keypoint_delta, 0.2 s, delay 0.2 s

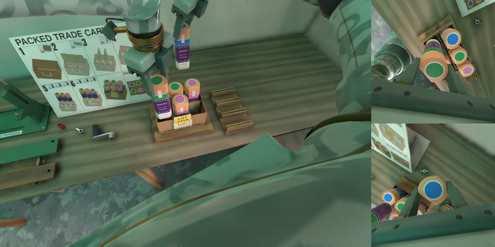R -12 308 521, -27 95 17, 53 0 85, 53. L -75 327 301, 1 100 -1, 51 0 86, 53. Base. Camera 584, 0 88 48, 100 0 0

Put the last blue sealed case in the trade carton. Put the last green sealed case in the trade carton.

R500500500502500504498500496 L500533501497501496502501503
